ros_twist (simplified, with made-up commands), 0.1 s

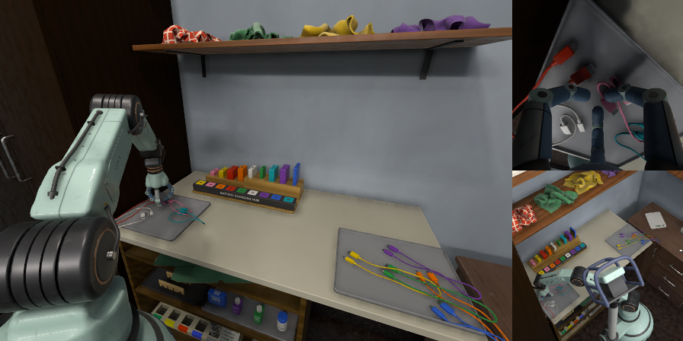R 514 363 14, -1 -1 -100, 12 -99 0, 24, tips 0 -20 133, 17 10 133, -17 10 133. Base. Camera -144 -360 551, 85 35 -40, 38 -93 0

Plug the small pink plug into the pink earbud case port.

twist: {linear: {x: -0.001, y: -0.001, z: -0.005}, angular: {x: 0.00, y: 0.00, z: 0.00}}
gripper: {position: 0.024}
thumb: {thumb_x: 0.000, thumb_y: 0.000, thumb_z: 0.000}
index: {index_x: 0.000, index_y: 0.000, index_z: 0.000}
middle: {middle_x: 0.000, middle_y: 0.000, middle_z: 0.000}
cmd_vel: {linear: {x: 0.000, y: 0.000}, angular: {z: 0.00}}
